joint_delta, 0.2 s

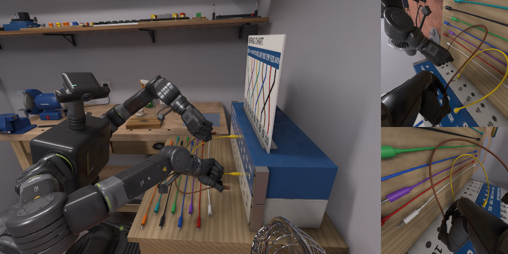R joints 125 47 -103 98 89 -43 -62, 662 -170 57, 81 -16 -57, -3 95 -31, 1, tips 18 35 106, 18 57 108, 7 45 62, -10 43 55, -22 42 50. L joints 137 17 -95 88 81 -63 -27, 621 -14 176, 76 33 -56, -18 93 31, 1, tips 18 -35 107, 18 -56 109, 6 -46 62, -10 -43 55, -22 -42 51. Torso joints 136. Base. Camera 612 -694 513, -9 91 -41, 100 8 -4

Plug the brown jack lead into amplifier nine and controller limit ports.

R471483499466495522481499t501512493i502488493m500500500r500500500l500500500 L497501501501496506498499t501491495i502508495m500500500r500501500l500500500 B500500500
